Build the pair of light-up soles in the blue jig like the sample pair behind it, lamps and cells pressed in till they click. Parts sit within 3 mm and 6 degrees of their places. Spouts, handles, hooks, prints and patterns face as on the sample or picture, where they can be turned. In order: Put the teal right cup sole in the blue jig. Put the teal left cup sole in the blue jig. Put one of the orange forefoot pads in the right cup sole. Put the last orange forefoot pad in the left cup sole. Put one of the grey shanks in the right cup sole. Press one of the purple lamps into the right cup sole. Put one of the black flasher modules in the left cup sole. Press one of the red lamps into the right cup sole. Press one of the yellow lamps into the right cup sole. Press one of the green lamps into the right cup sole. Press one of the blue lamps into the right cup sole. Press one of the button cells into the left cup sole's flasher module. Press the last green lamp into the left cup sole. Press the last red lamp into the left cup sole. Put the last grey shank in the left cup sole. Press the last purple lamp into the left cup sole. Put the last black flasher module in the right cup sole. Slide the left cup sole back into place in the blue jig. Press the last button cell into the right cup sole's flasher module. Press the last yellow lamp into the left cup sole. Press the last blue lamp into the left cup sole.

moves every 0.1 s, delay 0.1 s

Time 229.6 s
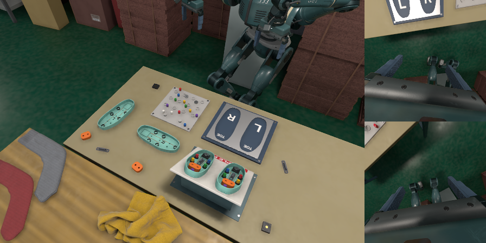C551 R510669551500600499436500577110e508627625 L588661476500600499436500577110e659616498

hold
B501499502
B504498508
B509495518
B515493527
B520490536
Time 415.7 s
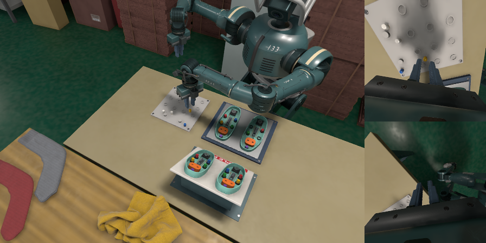C551 R493698525500600500580500560015e508664595 L505714448500600499586500552020e568660406

hold
hold
L500505500
L500511500501500500500
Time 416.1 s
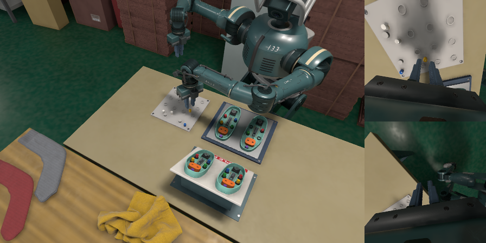C551 R493698525500600500580500560015e508664595 L505715448500600499586500551020e568660406

L500516500
L500516500
L500512500
L500507501
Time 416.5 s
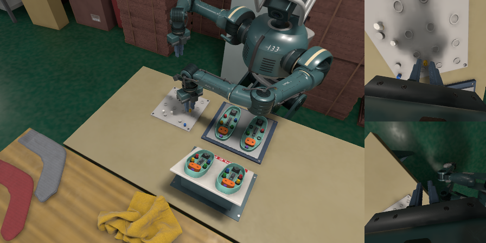C551 R493698525500600500580500560015e508664595 L505721448500600500586500551020e568663405

L500503500
L500501500
L500500500500500500480
hold
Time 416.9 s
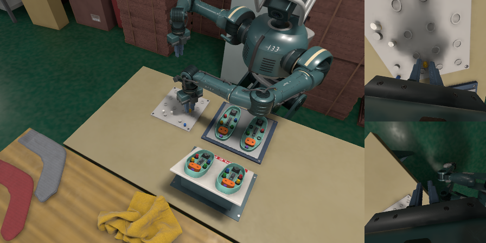C551 R493698525500600500580500560015e508664595 L505722448500600500586500551020e568664405

hold
hold
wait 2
L500492500
L502483499
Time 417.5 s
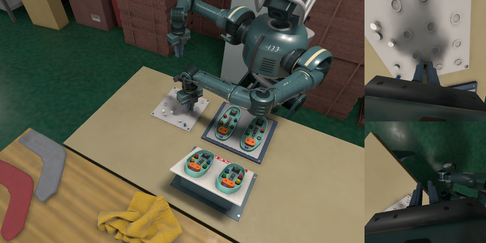C551 R493698525500600500580500560015e508664595 L505722448500600500586500551010e568664405

L510471494500497500500e508481491
L522465487500493500500
L537470478500490500500
L550483471500490499500
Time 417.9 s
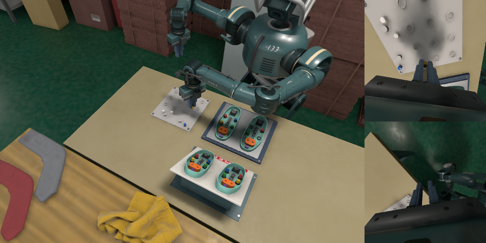C551 R493698525500600500580500560015e508664595 L509712446500600500583500555010e571658402

L557493467500489499500
L559498467500489499500e552498461
L559500467500489499500e557497465
L559501466500489499500
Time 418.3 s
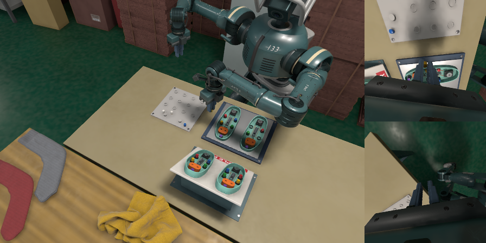C551 R493698525500600500580500560015e508664595 L531707433499600500574501567010e590656385

L559501466500489499500
L559501467500489499500
L558503467500489499500
L557506468500489499500
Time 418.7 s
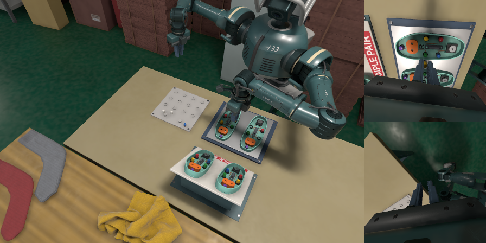C551 R493698525500600500580500560015e508664595 L555707419499600500563501578010e616657374

L549512472500490499500
L539517478500492499500
L523519487500495499500
L510517494500497500500
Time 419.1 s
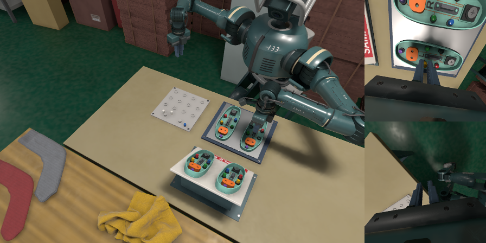C551 R493698525500600500580500560015e508664595 L576711408499600500551500586010e642661373

L502511498
L500506500
hold
L500501500
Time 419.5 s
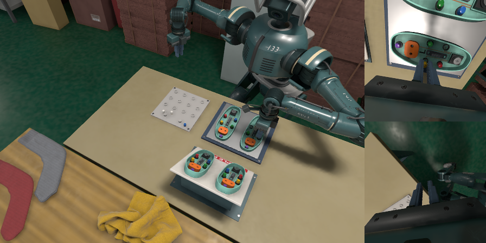C551 R493698525500600500580500560015e508664595 L578716406500600500549500587010e646664373

hold
hold
L500503500
L500506501e500498500
L500508501
